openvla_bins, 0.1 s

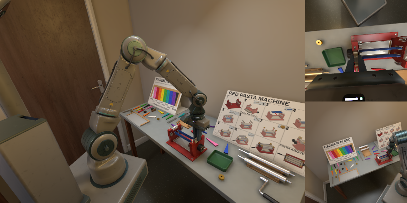R 234 190 729, 12 92 37, -59 -24 77, 11. Base. Camera 1371, -13 -92 -38

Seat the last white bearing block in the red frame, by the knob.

128 129 128 128 128 128 1 128 128 128
